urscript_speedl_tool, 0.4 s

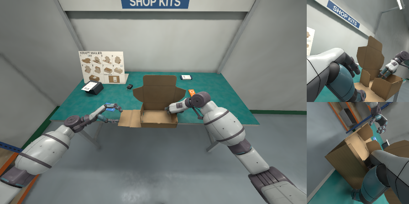R 152 627 464, 1 91 42, -100 2 -3, 32, tips 21 32 153, 30 84 155, 6 84 155. L -239 575 397, 90 44 -2, -26 50 -83, 50, tips 21 -24 153, 30 -93 155, 6 -94 155. Base. Head 0 48. Camera 1455, 0 74 67, 100 0 0

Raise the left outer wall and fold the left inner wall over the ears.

speedl(in_tool([0.000, 0.000, 0.000, 0.00, 0.00, 0.00]), a=5) # right
rq_move(185) # right
set_thumb([0.000, 0.000, 0.000]) # right
set_index([0.002, 0.000, -0.001]) # right
set_middle([0.000, 0.000, 0.000]) # right
speedl(in_tool([-0.037, 0.071, -0.052, 0.06, -0.29, 0.67]), a=5) # left
rq_move(140) # left
set_thumb([0.000, 0.000, 0.000]) # left
set_index([0.000, 0.000, 0.000]) # left
set_middle([0.000, -0.002, 0.001]) # left
set_base([0.000, 0.000, 0.000])
set_head([0.00, 0.00])
